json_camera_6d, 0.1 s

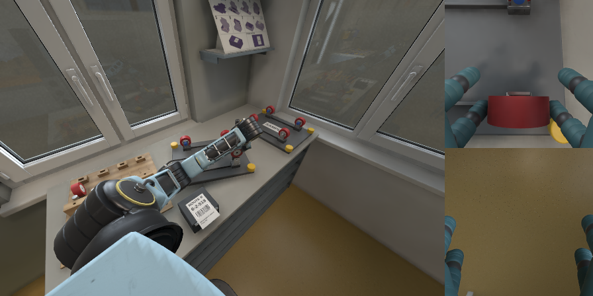R 328 676 278, 0 75 66, 57 -54 62, 112, tips 19 -66 131, 19 66 131, -19 66 131, -19 -66 131. L 65 -5 716, -14 26 96, 97 -15 18, 71, tips 18 44 132, 19 -43 131, -19 -37 132, -19 36 132. Base. Head 44 41. Camera 1266, 0 -76 -65
{"right": {"position": [0.328, 0.676, 0.278], "rotation": [-0.820, -0.374, 0.434, 0.572, -0.541, 0.616], "gripper": 0.112, "thumb": [0.019, -0.066, 0.131], "index": [0.019, 0.066, 0.131], "middle": [-0.019, 0.066, 0.131], "ring": [-0.019, -0.066, 0.131]}, "left": {"position": [0.065, -0.005, 0.716], "rotation": [-0.193, -0.954, 0.231, 0.972, -0.154, 0.179], "gripper": 0.071, "thumb": [0.018, 0.044, 0.132], "index": [0.019, -0.043, 0.131], "middle": [-0.019, -0.037, 0.132], "ring": [-0.019, 0.036, 0.132]}, "base": [0.000, 0.000, 0.000], "head": [0.769, 0.712]}

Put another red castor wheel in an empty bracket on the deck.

{"right": {"position": [0.328, 0.676, 0.278], "rotation": [-0.820, -0.373, 0.434, 0.572, -0.542, 0.616], "gripper": 0.112, "thumb": [0.019, -0.066, 0.131], "index": [0.019, 0.066, 0.131], "middle": [-0.019, 0.066, 0.131], "ring": [-0.019, -0.066, 0.131]}, "left": {"position": [0.064, 0.012, 0.730], "rotation": [-0.193, -0.953, 0.232, 0.972, -0.153, 0.179], "gripper": 0.071, "thumb": [0.018, 0.044, 0.132], "index": [0.019, -0.044, 0.131], "middle": [-0.019, -0.027, 0.131], "ring": [-0.019, 0.026, 0.131]}, "base": [0.000, 0.000, 0.000], "head": [0.766, 0.714]}
